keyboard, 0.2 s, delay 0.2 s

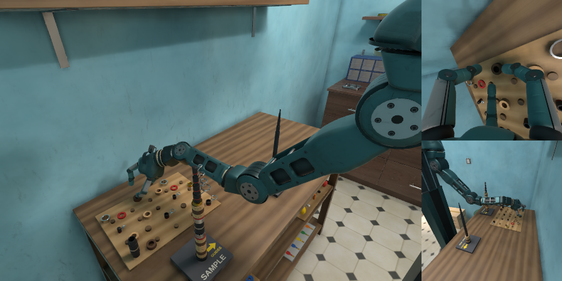R -283 559 657, -55 83 1, 81 54 -23, 44, tips 0 -30 153, 26 15 153, -26 15 153. Base. Camera 625, -2 49 87, 100 3 0

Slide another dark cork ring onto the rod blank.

> a8 f12 x1
